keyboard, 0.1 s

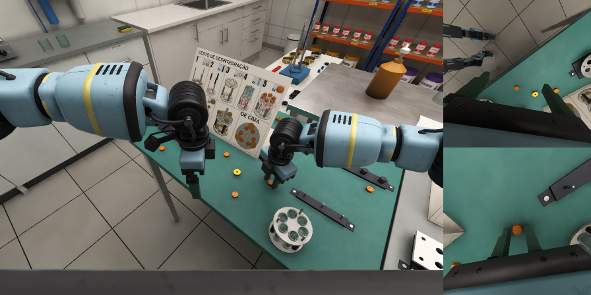R 165 543 354, 0 100 0, 47 0 -88, 29. L -59 410 289, 1 100 0, 1 0 100, 110. Base. Head 0 47. Camera 560, 0 73 68, 100 0 0

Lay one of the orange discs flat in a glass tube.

R> x29
